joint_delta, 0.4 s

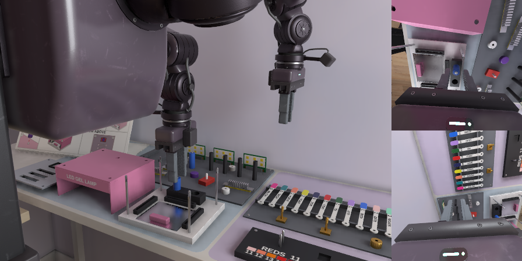R joints 111 26 -118 83 -74 21 55, 555 -159 189, 0 0 -100, -100 0 0, 18. L joints 97 15 -116 113 -64 -4 102, 352 22 67, 0 -1 -100, 99 11 0, 32. Torso joints 732. Base. Camera -236 -415 375, 81 53 -27, 55 -83 1

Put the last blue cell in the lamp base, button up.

R500500500499500500499500 L540557503419487577360500 B500500500
